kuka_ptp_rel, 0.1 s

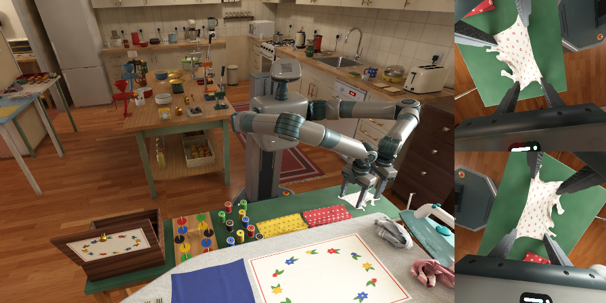R joints 113 -4 -117 84 -61 66 -29, 578 115 813, 0 0 -100, 97 24 0, 73. L joints 105 47 -105 111 98 -82 -35, 565 250 813, 0 -1 -100, -99 13 0, 56. Torso joints 525. Base. Camera 1226 -654 1633, -81 23 -54, 29 96 -3

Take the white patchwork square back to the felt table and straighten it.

R: PTP_REL {A1 0.03, A2 0.01, A3 0.01, A4 0.11, A5 -0.02, A6 -0.04, A7 0.09}
R: GRIP(73.6)
L: PTP_REL {A1 0.02, A2 0.08, A3 0.01, A4 0.16, A5 -0.02, A6 -0.01, A7 0.09}
L: GRIP(57.6)
